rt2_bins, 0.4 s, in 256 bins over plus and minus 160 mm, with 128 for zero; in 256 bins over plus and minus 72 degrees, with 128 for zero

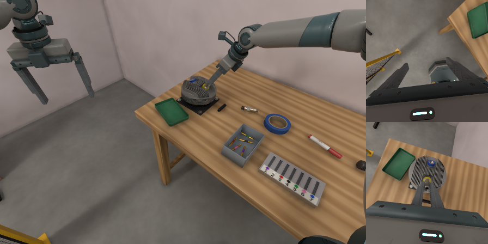R 792 -323 164, 41 28 -87, 64 -77 6, 19. L 663 226 270, 0 0 -100, 0 -100 0, 128. Camera 135 -20 623, 67 -17 -72, -24 -97 0

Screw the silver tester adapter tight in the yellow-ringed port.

0 128 128 128 127 127 130 187 128 128 128 128 128 128 0
